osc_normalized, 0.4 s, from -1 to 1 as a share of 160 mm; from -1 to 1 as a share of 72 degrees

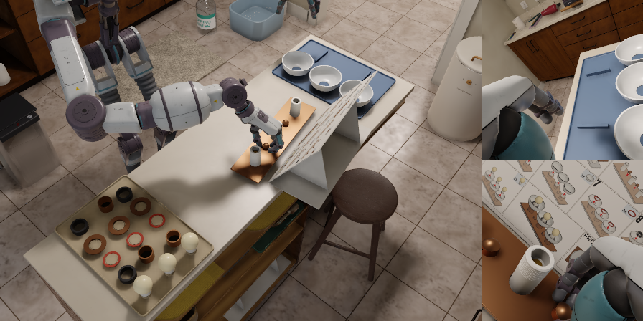R 757 156 43, 0 -2 -100, 84 54 -1, 23, tips 21 37 153, 34 79 154, 9 80 154. L 382 611 195, 1 0 -100, -70 -71 0, 119, tips 22 14 152, 34 -130 153, 9 -130 155. Camera 1557 -551 1267, -50 38 -78, 60 80 0

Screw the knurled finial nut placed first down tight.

[0.000, -0.001, 0.007, 0.004, 0.000, 0.389, 0.72, 0.004, 0.005, 0.001, 0.000, -0.028, 0.007, 0.000, -0.038, 0.007, 0.002, 0.000, 0.000, 0.000, 0.000, 0.000, -1.00, 0.000, 0.000, 0.000, 0.000, 0.000, 0.000, 0.000, 0.000, 0.000]
